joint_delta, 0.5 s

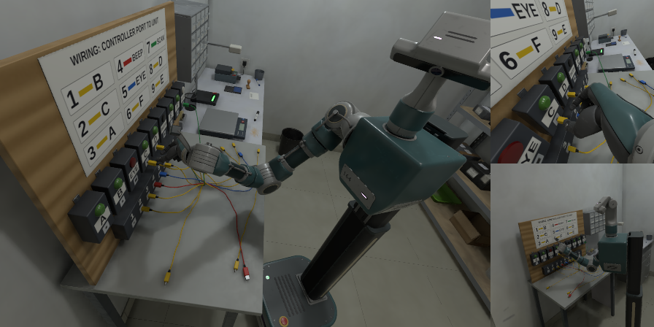R joints 32 8 -11 100 -45 -102 117, 621 -304 1032, 73 -30 -62, -38 -93 0, 11, tips 15 29 124, 15 65 125, 6 44 74, -9 40 66, -21 39 60. Torso joints 730. Base. Camera 610 337 1562, -32 -69 -65, -94 30 15

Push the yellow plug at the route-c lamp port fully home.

R487497502477500525524499t500500500i500500500m500500500r500500500l500500500 B500500500
